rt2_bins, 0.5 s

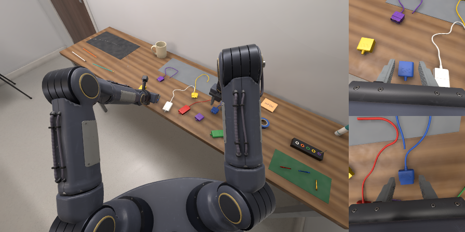R 529 -332 49, 0 0 -100, -73 -68 0, 50. L 656 8 52, 63 -35 -70, -48 -88 0, 50. Camera 45 -12 709, 56 -9 -82, -16 -99 0

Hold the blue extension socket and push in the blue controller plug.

0 128 128 102 128 128 128 140 128 127 102 128 128 128 140
